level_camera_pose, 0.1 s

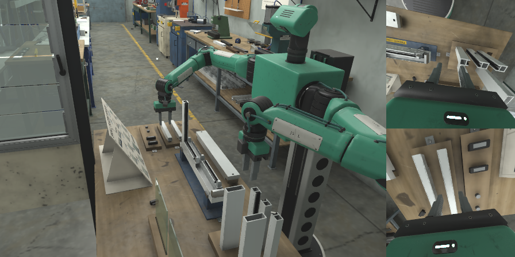R -137 686 1471, 0 100 0, -95 0 -30, 40. L 189 526 777, 0 100 1, 30 1 -95, 44. Base. Camera 1577, 1 44 90, 100 -2 0
R466672618500600500405500470040 L547632444500600501530501405044 B500500500

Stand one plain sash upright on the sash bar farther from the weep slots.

L552633431500600500530500405044
